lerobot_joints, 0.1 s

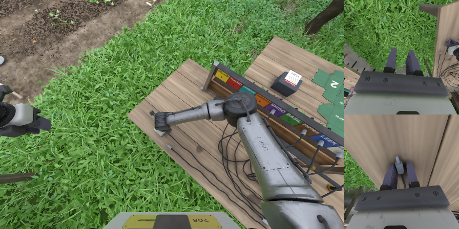R joints 70 5 -115 90 68 -65 43, 396 47 13, 0 0 -100, 78 -63 0, 25. L joints 107 94 -100 128 93 -96 55, 329 450 333, 0 0 -100, 34 -94 0, 25. Torso joints 418. Base. Head 0 69. Camera 216 0 741, 36 0 -93, 0 -100 0
{"right_j1.pos": 70.3, "right_j2.pos": 5.5, "right_j3.pos": -115.4, "right_j4.pos": 90.3, "right_j5.pos": 67.9, "right_j6.pos": -64.6, "right_j7.pos": 43.2, "right_grip.pos": 27, "left_j1.pos": 106.9, "left_j2.pos": 93.9, "left_j3.pos": -100.4, "left_j4.pos": 128.5, "left_j5.pos": 93.3, "left_j6.pos": -95.7, "left_j7.pos": 54.8, "left_grip.pos": 27, "t1.pos": 418.1, "forward.pos": 0.0, "left.pos": 0.0, "turn_left.pos": 0.0, "pan.pos": 0.0, "tilt.pos": 68.8}

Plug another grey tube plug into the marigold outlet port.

{"right_j1.pos": 70.3, "right_j2.pos": 5.5, "right_j3.pos": -115.5, "right_j4.pos": 90.3, "right_j5.pos": 67.8, "right_j6.pos": -64.6, "right_j7.pos": 43.3, "right_grip.pos": 0, "left_j1.pos": 106.9, "left_j2.pos": 93.9, "left_j3.pos": -100.4, "left_j4.pos": 128.5, "left_j5.pos": 93.3, "left_j6.pos": -95.7, "left_j7.pos": 54.8, "left_grip.pos": 27, "t1.pos": 418.1, "forward.pos": 0.2, "left.pos": -0.2, "turn_left.pos": 0.0, "pan.pos": 0.0, "tilt.pos": 68.7}
